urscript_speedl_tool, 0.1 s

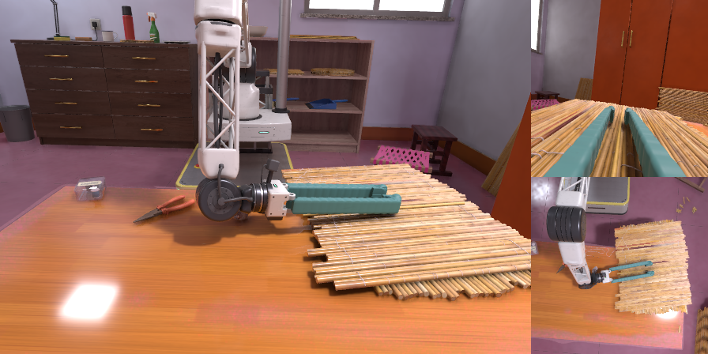R 301 351 729, 96 10 25, 25 0 -97, 33. Camera 830, 1 38 92, 100 -2 0

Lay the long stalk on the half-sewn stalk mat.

speedl(in_tool([0.047, -0.002, -0.014, 0.00, -0.18, -0.04]), a=5)
rq_move(157)
